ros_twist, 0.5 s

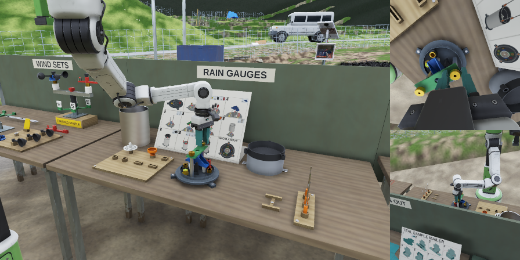R 704 -242 130, 0 0 -100, 92 -39 0, 32. Base. Camera -285 -599 548, 88 35 -33, 37 -93 0

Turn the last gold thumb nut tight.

twist: {linear: {x: 0.000, y: 0.001, z: 0.000}, angular: {x: 0.00, y: 0.00, z: 0.01}}
gripper: {position: 0.000}
cmd_vel: {linear: {x: 0.000, y: 0.000}, angular: {z: 0.000}}
